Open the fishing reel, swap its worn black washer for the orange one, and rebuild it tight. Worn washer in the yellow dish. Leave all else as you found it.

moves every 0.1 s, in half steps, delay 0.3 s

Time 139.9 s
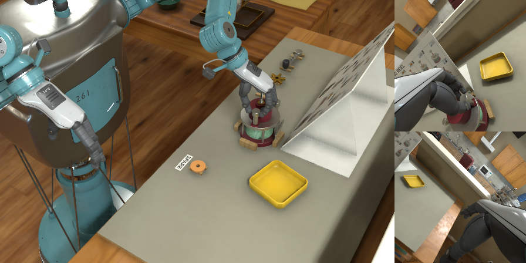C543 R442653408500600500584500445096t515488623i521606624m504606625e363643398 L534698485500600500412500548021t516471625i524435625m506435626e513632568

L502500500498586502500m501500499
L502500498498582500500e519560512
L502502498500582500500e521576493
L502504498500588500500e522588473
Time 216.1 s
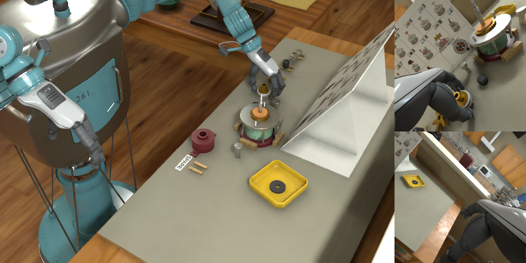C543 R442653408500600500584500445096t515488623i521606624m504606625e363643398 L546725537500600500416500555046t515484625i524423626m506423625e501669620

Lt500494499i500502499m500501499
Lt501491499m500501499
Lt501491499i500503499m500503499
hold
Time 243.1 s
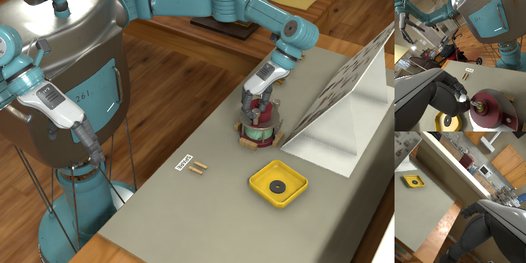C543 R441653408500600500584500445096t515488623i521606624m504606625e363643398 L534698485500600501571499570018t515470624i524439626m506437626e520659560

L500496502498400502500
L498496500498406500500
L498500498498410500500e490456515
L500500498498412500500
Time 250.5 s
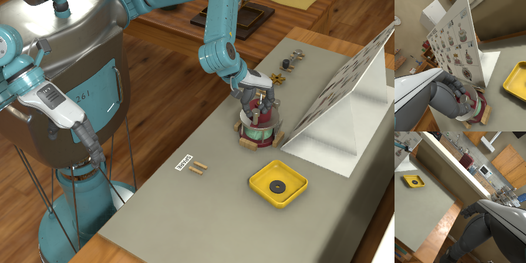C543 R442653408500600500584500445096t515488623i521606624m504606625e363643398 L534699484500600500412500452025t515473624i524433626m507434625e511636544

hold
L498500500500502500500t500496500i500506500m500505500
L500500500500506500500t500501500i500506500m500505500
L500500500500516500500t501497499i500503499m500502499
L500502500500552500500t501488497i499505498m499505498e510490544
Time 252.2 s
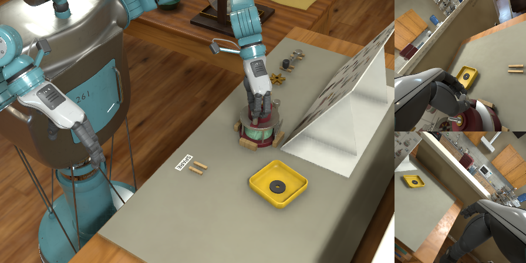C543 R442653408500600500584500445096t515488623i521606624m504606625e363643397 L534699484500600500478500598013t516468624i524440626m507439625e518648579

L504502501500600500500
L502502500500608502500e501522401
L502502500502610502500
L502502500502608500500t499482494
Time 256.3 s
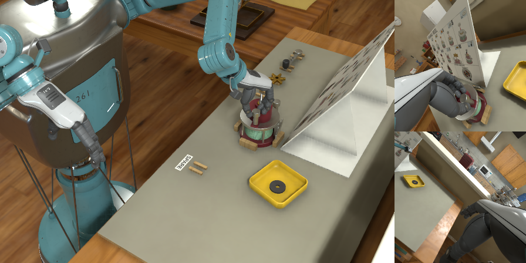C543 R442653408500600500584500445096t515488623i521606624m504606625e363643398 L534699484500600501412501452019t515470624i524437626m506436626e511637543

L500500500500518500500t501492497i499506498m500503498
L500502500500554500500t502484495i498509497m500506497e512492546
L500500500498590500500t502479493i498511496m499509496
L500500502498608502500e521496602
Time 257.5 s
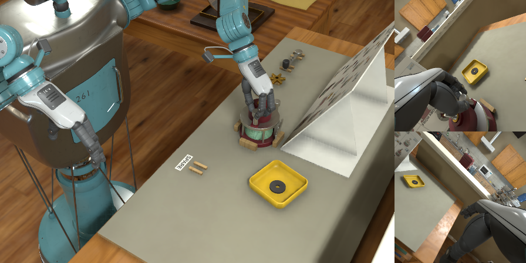C543 R442653408500600500584500445096t515488623i521606624m504606625e363643397 L534699484500600500449500586013t515468624i524440626m505439625e517643578

L502500500500588500500
L502500500500594500500
L502502500500602500500
L502502500500608500500
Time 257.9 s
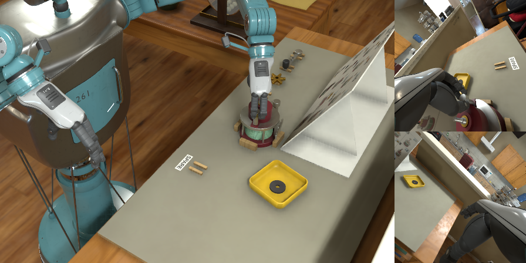C543 R441653408500600500584500445096t515488623i521606624m504606625e363643398 L534699485500600500509500600013t515468624i524440626m505440625e519652577

L502502500502610500500e490510378
L502502498502608498500
L500500498502594498500t500482494
L500500500502554500500
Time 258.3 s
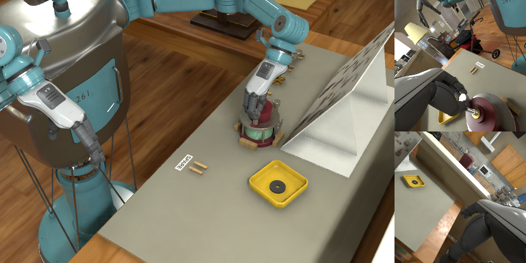C543 R442653408500600500584500445096t515488623i521606624m504606625e363643398 L535699485499600499576501565013t515467624i524439626m505439625e520658558

hold
L500500500502504498500
hold
hold
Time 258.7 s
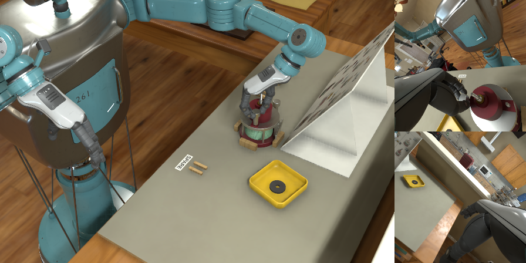C543 R442653408500600500584500445096t515488623i521606624m504606625e363643398 L535699484499600499596502528013t515467624i524439626m505439625e515658541

L500500500502498500500t500488496i499508497m500505498
L500500500502488500500t500497499i500502499m500501499
L500498500500454498500t500501500i500499500m500499500e523496572
L500496502500418498500t500501500i499498500m500499500
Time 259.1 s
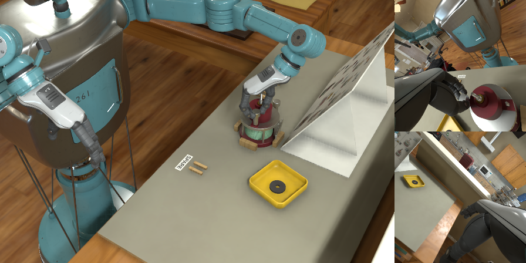C543 R442653408500600500584500445096t515488623i521606624m504606625e363643398 L535699484499600500596501528013t515467624i524439626m505439625e515658540

L499496504498396500500t500502500i499498500m500498500
L500496502498388502500t500502500i500498500m500498500e514486627
L500496500498390502500t500503500i500497500m500497500
L498496500498396502500t500502500i500497500e491458582
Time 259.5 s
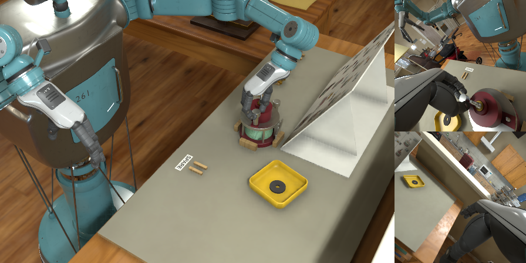C543 R442653408500600500584500445096t515488623i521606624m504606625e363643398 L535699485501600501571499571018t515469624i524437626m505437625e520658560

L498496502498402502500i500499500m500499500
L498498502498408500500i500498500
L498500500498414500500i500499500e484448514
L498500498498414500500m501500500
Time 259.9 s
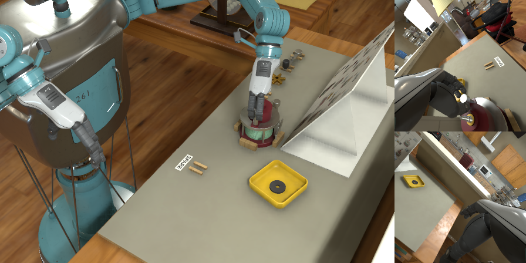C543 R442653408500600500584500445096t515488623i521606624m504606625e363643398 L534698485500600501502499600023t515472624i524434626m505434625e519650577

L498500500500412500500i500501499e495474479
L500498500498408500500t500501500e501490464
L500500498498398500500
L500504498500390500500
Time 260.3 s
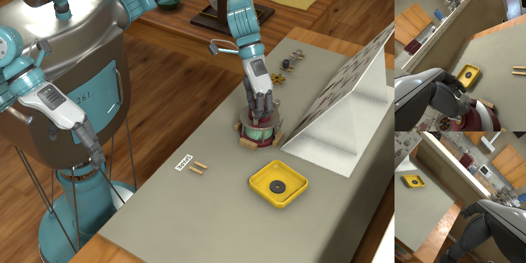C543 R442653408500600500584500445096t515488623i521606624m504606625e364643397 L534698485500600501442500582023t515472624i524433626m506434625e517641577

L501504496500386500500e487480399
L500502498500384500500
L500502500502384500500e470484389
L498504500502398500500
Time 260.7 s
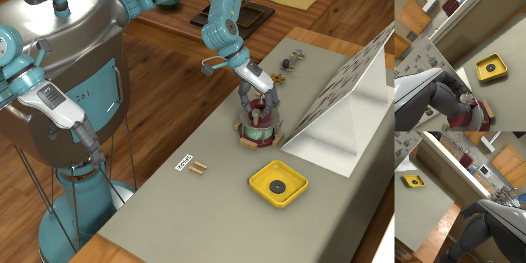C543 R442653408500600500584500445096t515488623i521606624m504606625e363643398 L534699484500600499402500519024t515473624i524434625m506434625e516638562

L498500500502440500500
L498502500502478500500
hold
hold
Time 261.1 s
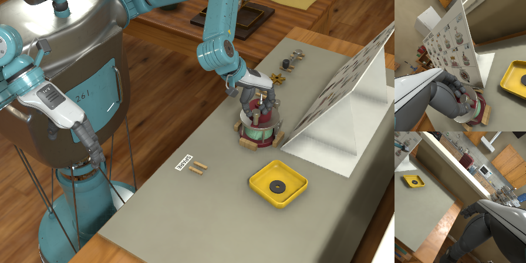C543 R441653408500600500584500445096t515488623i521606624m504606625e363643398 L534699484500600500412500453024t515473624i524434625m506434625e511637544

hold
hold
Lm500501500
Lt501496500i500503500m500505500
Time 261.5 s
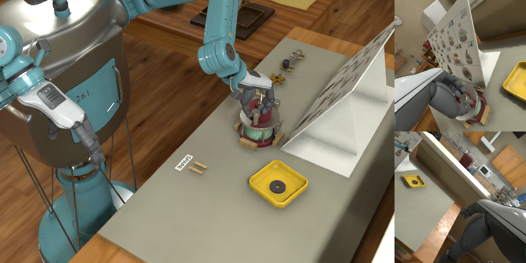C543 R442653408500600500584500445096t515488623i521606624m504606625e363643398 L534699484501600500413501452024t515473624i524434625m506434625e511637543

L500500500500502500500
Lt500496500i500503500m500505500
L500500500500506500500t500497501i500503501m500500499
L500500500500518500500t500501500i500504500
L500500500500554500500i499505500m500499500e512492546
L502502500500590502500t500495498i499502499m500503499
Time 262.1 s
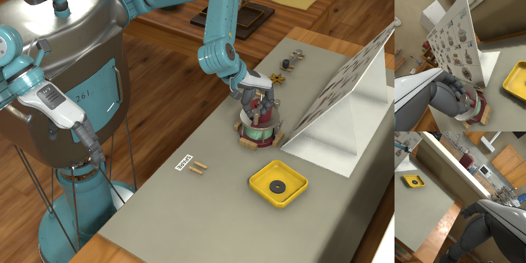C543 R442653408500600500584500445096t515488623i521606624m504606625e363643398 L534699484501600500412501453017t515470624i524437625m506438626e511637544

L500502502500608502500t501486496i499505498m500507498e521498600
L500500502500612500500t502480494i498508497m499510497
L500500502500614500500t501480494i498509497m499509497
L500500502498612502500e512532592
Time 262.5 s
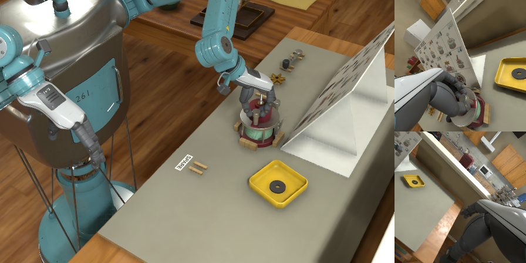C543 R442653408500600500584500445096t515488623i521606624m504606625e363643398 L534699484500600500400500497016t515470624i524439625m506438625e514636558

L502500502498604502500
L502500502498594500500m500509496
L502500500498588500500
L502500500500586500500
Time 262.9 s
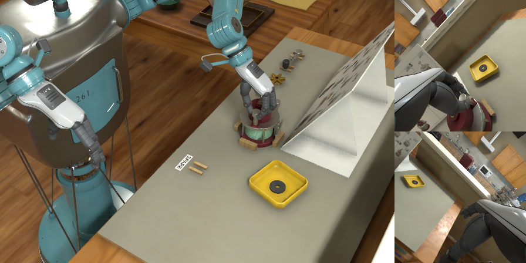C543 R442653408500600500584500445096t515488623i521606624m504606625e363643397 L534699484500600500429500571013t516467624i523439625m505439625e517642576

L502500500500586500500
L502500500500592502500
L502500500500596502500
L502500500500602500500t499483494
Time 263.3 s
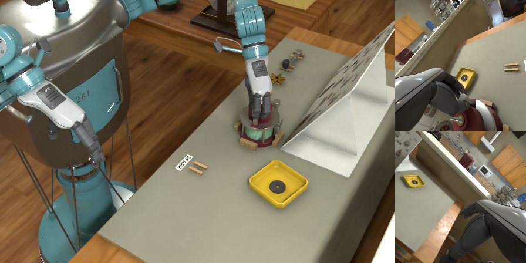C543 R442653408500600500584500445096t515488623i521606624m504606625e363643398 L534699485501600500486500599013t516467624i523439625m506439625e519650579

L502500500500608500500
L500500498500610500500e488508377
L500500498500608498500
L500500500502590498500
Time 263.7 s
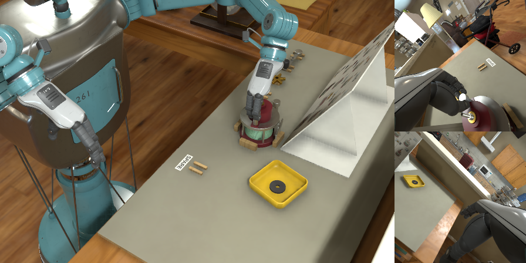C543 R442653408500600500584500445096t515488623i521606624m504606625e363643398 L535699485500600500555500584013t516467624i523438625m506439625e521658564

L500500500502550500500
hold
L500500500502502498500
hold
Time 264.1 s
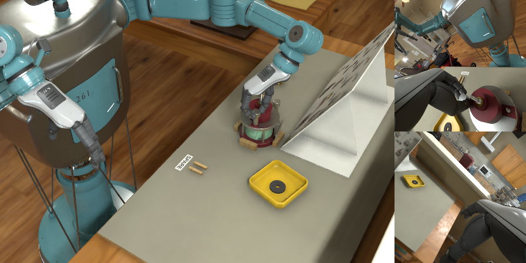C543 R442653408500600500584500445096t515488623i521606624m504606625e363643398 L535699484499600499595501530013t516467624i523439625m506439625e515658541

hold
L500498500500498498500t499489497i499506498m500506498
L500498500500490498500t500498500i500501500m500501500
L500498500500456500500t500501500i500499500m500499500
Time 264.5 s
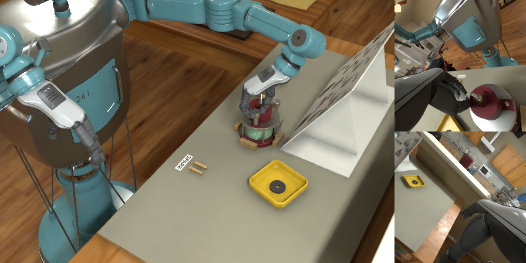C543 R442653408500600500584500445096t515488623i521606624m504606625e363643398 L535699484499600500596501527013t515467624i523439625m506439625e515658540

L500498502500418500500t500501500i500498500m500498500e532496613
L500496502500396500500t500501500i500498500m500498500
L500496502498388502500t500502500i500498500m500498500
L500496500498390502500t500503500i500498500m500498500e502480607
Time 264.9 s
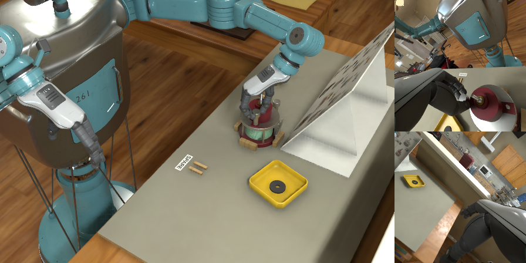C543 R441653408500600500584500445096t515488623i521606624m504606625e363643398 L535699484500600500588500547017t515469625i524437626m506438626e519658553

L498496502498394502500e493458584
L498498502498402500500
L498500502498410500500e485446536
L500500500498414500500
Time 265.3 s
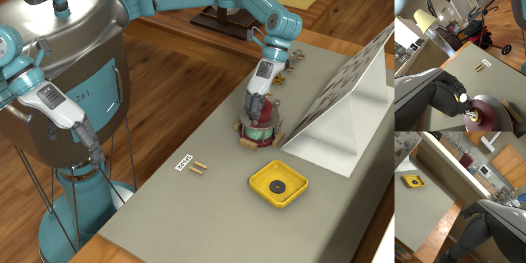C543 R442653408500600500584500445096t515488623i521606624m504606625e363643397 L535699484500600501528499596021t515471624i524435626m506435626e520653575

L498500498498414500500
L498504498498412500500m501499500e497480479
L500504500500408500500
L500502498500398500500
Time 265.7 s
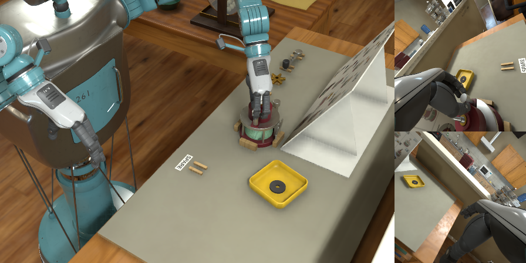C543 R442653408500600500584500445096t515488623i521606624m504606625e363643398 L534698485501600500464500593023t515472624i524434626m506434626e517642579

L500500498498402500500
L500500498498440498500
hold
hold
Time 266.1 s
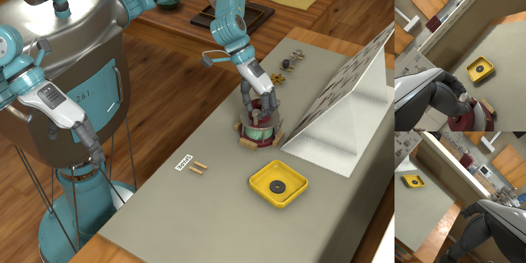C543 R442653408500600500584500445096t515488623i521606624m504606625e363643398 L534699485500600500413500549024t515472624i524434626m507433626e516639568

hold
L500500500
hold
hold
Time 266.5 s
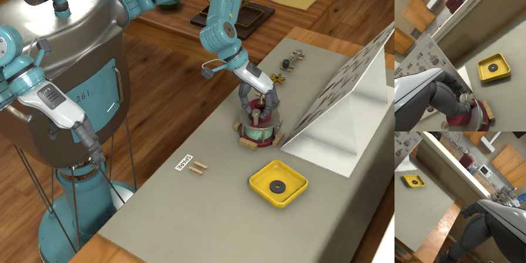C543 R442653408500600500584500445096t515488623i521606624m504606625e363643398 L534699484501600499406501533024t515472624i524434626m507433626e516639566

Lt500496500i500505500m500505500
L500500498t500495500i500506500m500506500
Lt500495500i500506500m500506500
L500500500500502502500t501500500i500504500m500506500
L500500500500506502500t501495499i499503499m500503499
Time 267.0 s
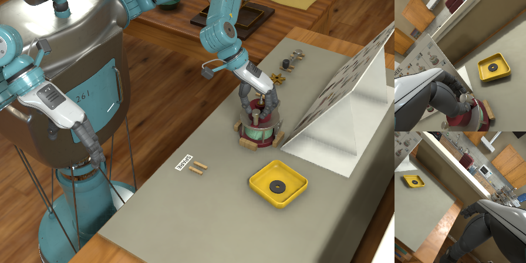C543 R442653408500600500584500445096t515488623i521606624m504606625e363643398 L534699484501600500406501533018t515470625i524437626m507437626e516639565

L498500500500516500500t501487496i499506498m499506497
L498502500500552500500t502479493i498509496m499508495
L498502500500588500500t502479493i498510496m499509495
L500500502500600500500i498511496m500510495
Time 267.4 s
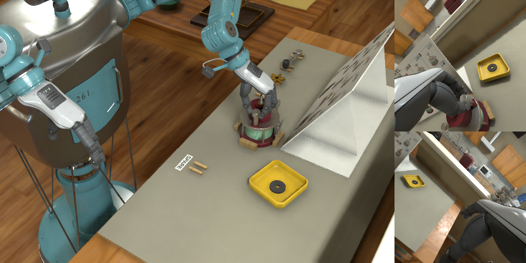C543 R442653408500600500584500445096t515488623i521606624m504606625e363643398 L534699484500600500408500538015t515469625i524439626m507439626e516639567

L502500500500596500500m500510496e505528543
L500500500500592500500t501481493
L500500500498588500500
L502500500500588500500
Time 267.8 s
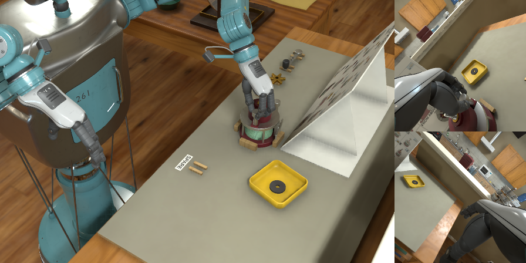C543 R442653408500600500584500445096t515488623i521606624m504606625e363643398 L534699484500600500451500587013t516468624i524439625m506440625e518645578

L502500500500594500500
L500500500500600500500
L500500500500606500500
L500500500500610498500
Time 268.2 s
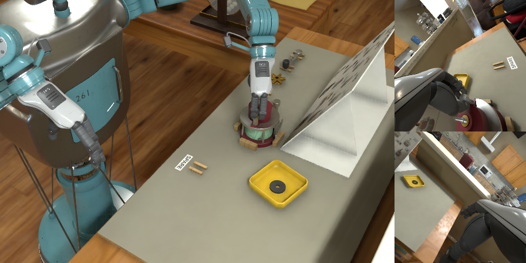C543 R441653408500600500584500445096t515488623i521606624m504606625e363643398 L534699484500600500514500599013t516468624i524439625m506440625e520654576

L500500500500610498500
L502502500502608498500t499481494
L500500500502582498500
L500500500502542498500
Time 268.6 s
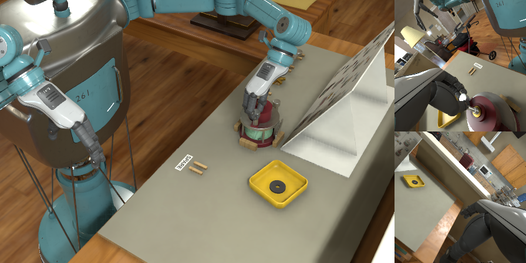C543 R442653408500600500584500445096t515488623i521606624m504606625e363643398 L535699484500600499579501561013t516467624i524439626m506440625e519660556

hold
hold
hold
L500500500502498500500t499490497i499506498m500505498
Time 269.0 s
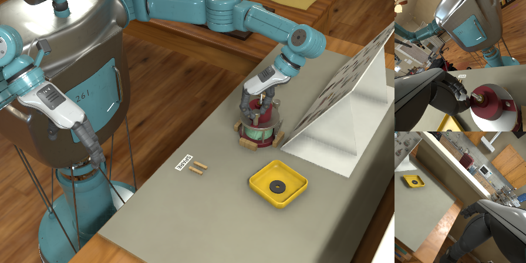C543 R442653408500600500584500445096t515488623i521606624m504606625e363643398 L535699484499600499596501527013t516468624i524439626m506440625e515659540

L500500500502490500500t500499500i500501500m500501500
L500498502500454498500t500501500i500499500m500499500e527496572
L500498502500418498500t500501500i500498500m500498500
L499496504500396500500t500501500i500498500m500498500e527494635
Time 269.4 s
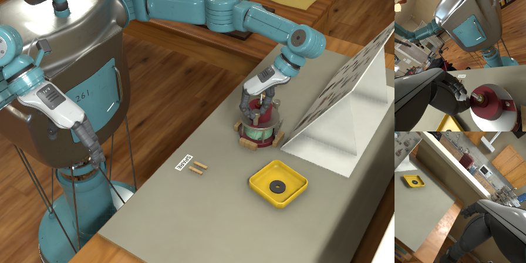C543 R442653408500600500584500445096t515488623i521606624m504606625e363643398 L535699484499600500595501530015t516469625i524439626m506439626e515659541

L500496502498388502500t500502500i500497500m500498500
L500496500498390502500t500503499i499496499m500497499e502478609
L500496500496396501500m500497499e493460584
L498496502498402500500i500499500
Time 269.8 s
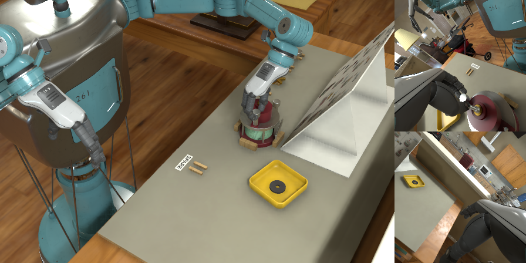C543 R442653408500600500584500445096t515488623i521606624m504606625e363643398 L535699484501600501555499584019t515470625i525436626m506436626e521658566

L498496502498406500500t500502500m500499500
L498498500498410500500
L498500498498412500500t500500501e489454494
L498500498498412500500e485444472
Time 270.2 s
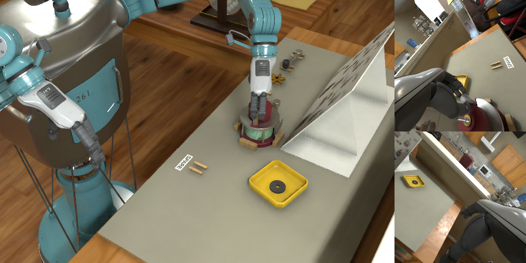C543 R442653408500600500584500445096t515488623i521606624m504606625e363643398 L534698485500600501485499599024t515473624i524433625m506433625e518649579

L500500500498406500500
L500502498500396500500e486456434
L500502498500388500500
L500500498500386500500
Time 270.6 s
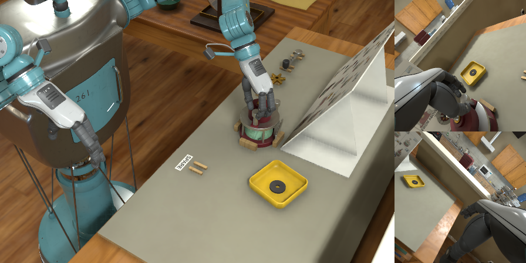C543 R441653408500600500584500445096t515488623i521606624m504606625e363643397 L534699485500600500428500570024t515473625i524434626m506433625e516638574

L500502498500384500500e478488392
L500504498500384500500
L496504498502402500500
L494502499502446500500
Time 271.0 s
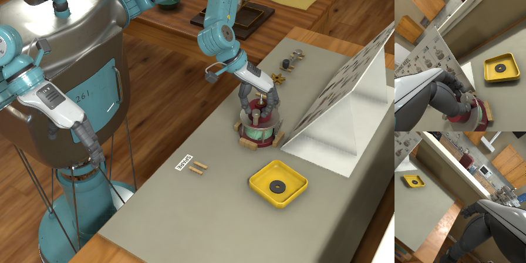C543 R442653408500600500584500445096t515488623i521606624m504606625e363643398 L535699484500600500400500495024t515473625i524434626m506433625e513633555

L496500499500482500500
hold
L500502500
hold
